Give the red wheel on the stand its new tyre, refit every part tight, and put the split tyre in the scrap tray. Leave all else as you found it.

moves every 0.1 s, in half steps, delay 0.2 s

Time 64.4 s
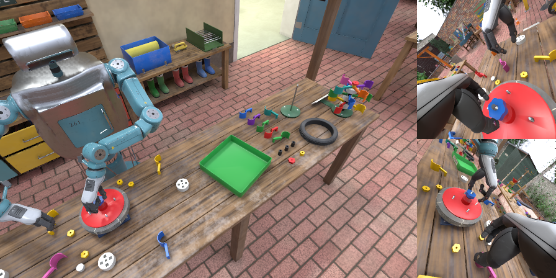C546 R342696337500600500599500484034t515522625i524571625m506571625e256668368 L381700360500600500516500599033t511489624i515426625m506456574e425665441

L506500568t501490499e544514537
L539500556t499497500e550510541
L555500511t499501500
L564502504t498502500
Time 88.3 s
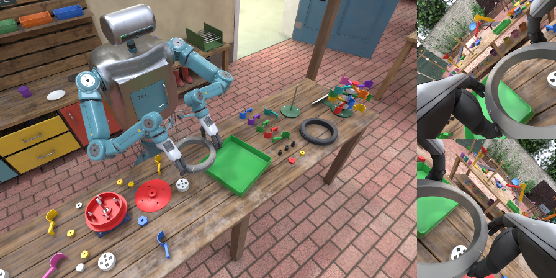C546 R463696401499600500564501423080t515500624i524595626m507594625e384680415 L499696433500600500430500572075t510497624i522406625m506410625e513664517

R607530525500496498500i501497500 L591532520498498500500
R607532527t507503501 L591532520500498500500
R607532527500496496500e578468541 L589532519498498500500
R603530526e576450535 L587530519498498500500
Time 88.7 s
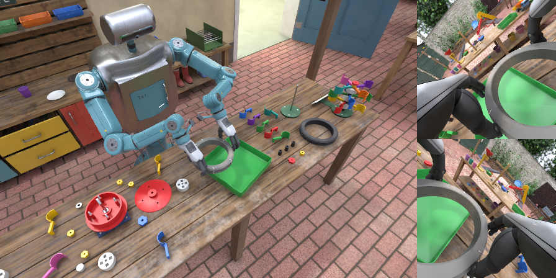C546 R486704405499600500566501425080t515499624i524594626m507594625e400676422 L522704439500600501428500570075t510498624i522406625m506410625e516665527

R595528524500496498500i500498500e574438533 L581528519
R575522521e560446532 L559524512498500500500
R551518513500498496500e542462527 L538520506
R528508508e521480517 L516510501498500500500
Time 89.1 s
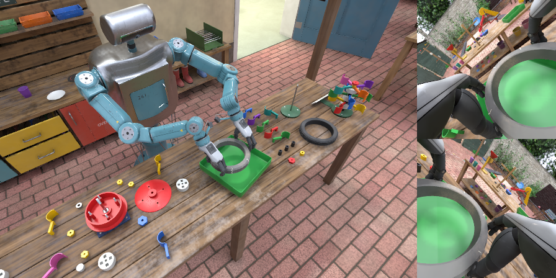C546 R505710409498600500568501427080t515499625i524594625m507594625e415666429 L539710443500600501427500568075t510498624i522406625m506410625e518665533

R512500507e508492508
R506498506500500498500e502498502
Rt507504500
hold
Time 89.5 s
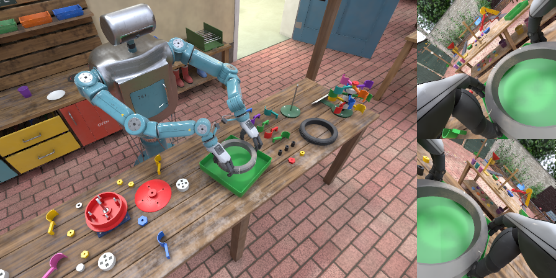C546 R507712410500600500568500427080t516499625i524594625m507594625e417663431 L542712444501600500426500568075t511498624i522406626m506410625e518665534

Rt506504500i501499500
R506500506 L494500496
R512516505t506504501 L500516494
R516534505e517490519 L504534492
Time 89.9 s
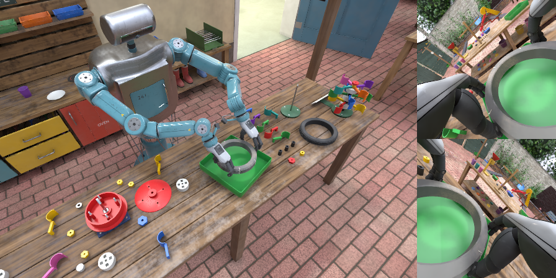C546 R508712410500600500568500427080t515499624i524594625m507594625e417663431 L542712444501600500426500568075t511498624i522406625m506410625e518666534

R514550505e519490521 L502550494
R510554505e517494523 L496554494
R506544506i501498501e513498521 L494544496
R504528506e509500517 L492530496
